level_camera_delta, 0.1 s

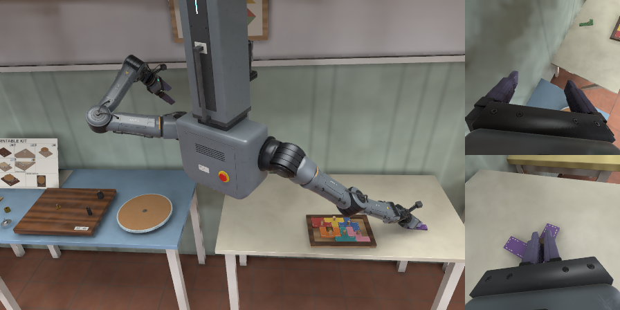R 816 1301 1302, 72 62 32, 41 0 -91, 12. L -355 733 1683, 51 77 39, 26 29 -92, 94. Base. Camera 1333, -3 55 83, 100 6 0

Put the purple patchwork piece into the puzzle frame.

R499490500500500500488 B500500500
